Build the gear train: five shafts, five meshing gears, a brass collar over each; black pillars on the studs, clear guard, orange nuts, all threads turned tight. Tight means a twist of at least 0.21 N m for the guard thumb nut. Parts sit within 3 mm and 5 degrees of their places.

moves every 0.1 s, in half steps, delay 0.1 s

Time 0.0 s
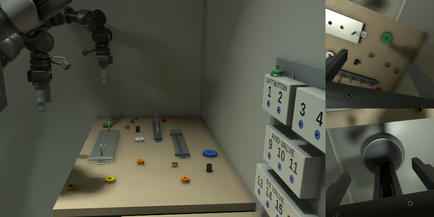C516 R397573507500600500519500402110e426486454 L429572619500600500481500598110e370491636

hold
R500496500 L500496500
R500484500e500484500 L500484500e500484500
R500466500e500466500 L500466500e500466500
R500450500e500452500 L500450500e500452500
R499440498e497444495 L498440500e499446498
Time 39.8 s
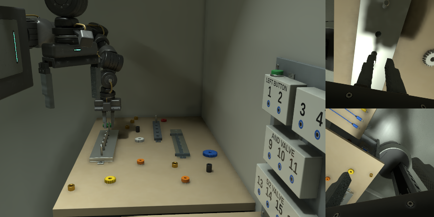C516 R449547417500600500436500423110e423460363 L442614575500600500600500505021e420518623

L579494593
L583498596
L583500594
L582500591
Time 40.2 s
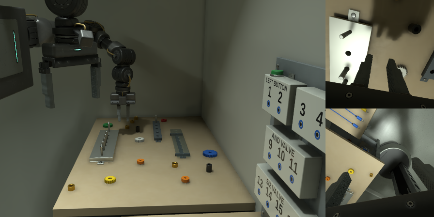C516 R449547417500600500436500423110e423460363 L457613592500600499600500506027e415514626

L582500591
L583498594
L581498593e544494472
L583500594
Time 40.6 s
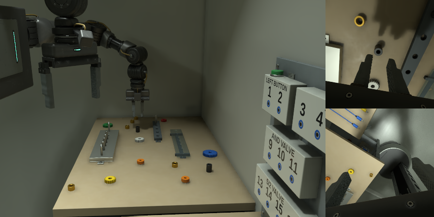C516 R449547417500600500436500423110e423460363 L472613610500600499600500506027e419515624

L583500594
L581502593
L569508578
L549520552
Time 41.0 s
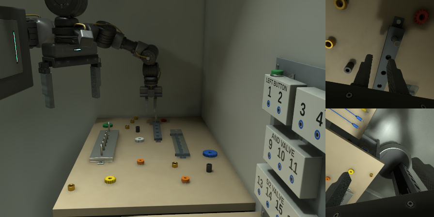C516 R449547417500600500436500423110e423460363 L487613628500600499600500506027e431516615

L525524525
L508516508
hold
L500500500
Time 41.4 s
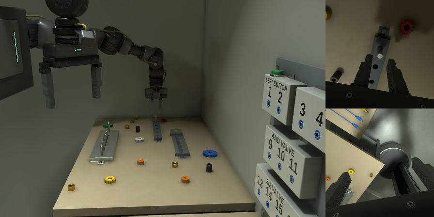C516 R449547417500600500436499423110e423460363 L492616633500600499600500506027e440522606

hold
L500502500
L501510504
L499520506
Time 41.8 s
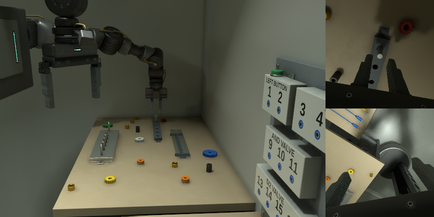C516 R449547417500600500436500423110e423460363 L492616633500600500600500506027e440522606

L499530506
L499534504
L500526502
L500516500
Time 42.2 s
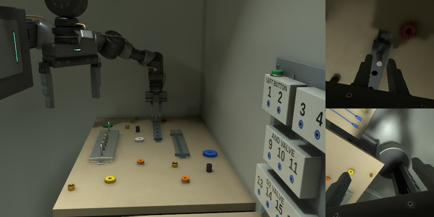C516 R449547417500600500436500423110e423460363 L492622634500600500600500506027e442527603

hold
hold
hold
L500498500500500500473
hold
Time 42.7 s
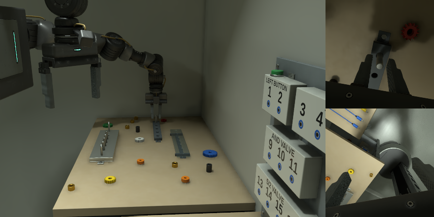C516 R449547417500600500436500423110e423460363 L492623634500600500600500506027e442529602

hold
hold
hold
hold
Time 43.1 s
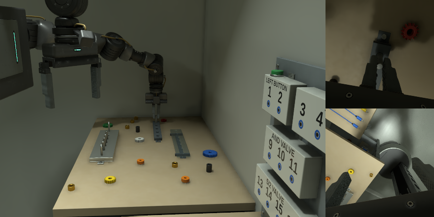C516 R449547417500600500436500423110e423460363 L492623634500600500600500506011e442529602

L500492500
L500476498
L488458489
L468446471
L445452451
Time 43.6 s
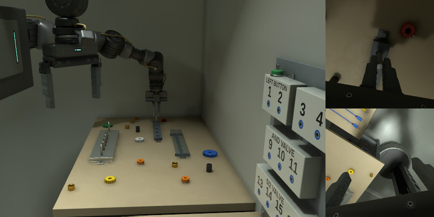C516 R449547417500600500436499423110e423460363 L491620634500600500600500506011e441525605

L426468434
L415486422e419468568
L414494418e426482553
L412496417e435492543
